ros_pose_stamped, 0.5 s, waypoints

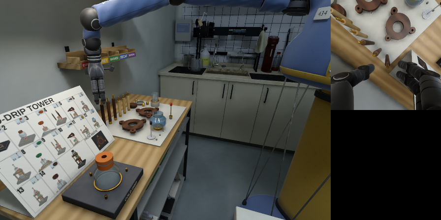R 1000 -385 183, 0 -1 -100, -10 99 -1, 59, tips 0 -41 177, 15 40 178, -15 40 178. Base. Camera 873 518 492, -21 -89 -40, -97 23 1
pose: {position: {x: 1.0001, y: -0.3850, z: 0.1834}, orientation: {x: 0.051, y: -0.999, z: 0.006, w: 0.002}}
gripper: {position: 0.0585}
thumb: {thumb_x: 0.0000, thumb_y: -0.0411, thumb_z: 0.1766}
index: {index_x: 0.0152, index_y: 0.0403, index_z: 0.1781}
middle: {middle_x: -0.0152, middle_y: 0.0395, middle_z: 0.1778}
base: {forward: 0.0000, left: 0.0000, turn_left: 0.000}

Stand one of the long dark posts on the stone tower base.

pose: {position: {x: 0.9993, y: -0.3843, z: 0.1754}, orientation: {x: 0.051, y: -0.999, z: 0.006, w: 0.002}}
gripper: {position: 0.0433}
thumb: {thumb_x: 0.0000, thumb_y: -0.0327, thumb_z: 0.1766}
index: {index_x: 0.0152, index_y: 0.0321, index_z: 0.1782}
middle: {middle_x: -0.0152, middle_y: 0.0313, middle_z: 0.1778}
